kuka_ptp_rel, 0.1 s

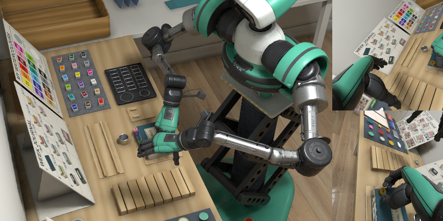R joints 39 44 -56 131 34 -72 31, 392 -37 69, 1 0 -100, 78 63 1, 17, tips 13 29 123, 24 61 125, 7 63 125, -10 43 56, -22 41 51. L joints 70 52 -58 106 84 -54 -9, 539 90 206, 12 -19 -98, -56 80 -22, 96, tips 15 12 123, 21 -106 124, 4 -106 125, -13 -107 122, -28 -104 102. Torso joints 242. Base. Camera 1242 1022 1553, -44 -56 -70, -79 61 1

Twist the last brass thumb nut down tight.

R: PTP_REL {A1 0.46, A2 3.16, A3 2.41, A4 0.57, A5 4.65, A6 1.19, A7 -2.59}
R: GRIP(29.0)
R: SET_thumb({thumb_x 0.7, thumb_y -4.3, thumb_z 0.4})
R: SET_index({index_x -0.1, index_y 5.7, index_z 0.4})
R: SET_middle({middle_x 0.2, middle_y 4.7, middle_z -0.1})
R: SET_ring({ring_x 0.1, ring_y -1.1, ring_z 2.1})
R: SET_little({little_x -0.4, little_y -1.0, little_z 2.0})
L: PTP_REL {A1 0.04, A2 -0.08, A3 -0.03, A4 -0.02, A5 -0.08, A6 -0.03, A7 0.07}
